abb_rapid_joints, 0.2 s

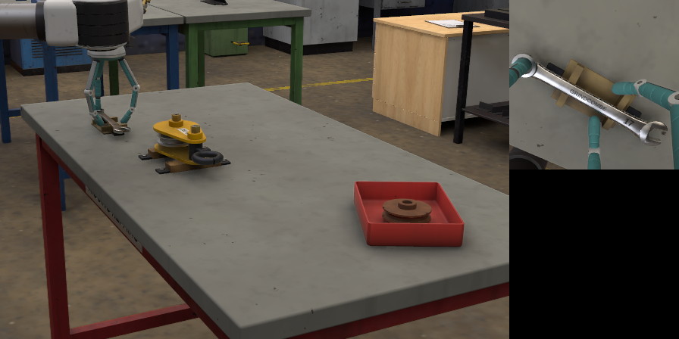R joints 97 22 -88 97 -89 92 -24, 489 29 22, 0 0 -100, 14 -99 0, 88, tips 0 -92 199, 27 16 199, -24 14 199. Torso joints 261. Base. Camera 199 -1844 516, 31 90 -31, 95 -32 1
MoveAbsJ [97.3,22.5,-88.3,96.8,-89.5,92.0,-23.6], vmax, fine, tool0;
g_MoveTo 88.0;
Set_thumb [0.0,-91.6,199.3];
Set_index [27.3,15.9,199.5];
Set_middle [-24.2,14.1,199.2];
Set_torso [261.2];
Set_base [0.0,0.0,0.0];

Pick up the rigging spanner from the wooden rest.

MoveAbsJ [97.3,22.5,-88.3,96.7,-89.4,92.1,-23.7], vmax, fine, tool0;
g_MoveTo 82.5;
Set_thumb [0.0,-91.5,199.8];
Set_index [23.3,12.9,199.5];
Set_middle [-20.2,12.1,199.2];
Set_base [0.0,0.1,0.0];
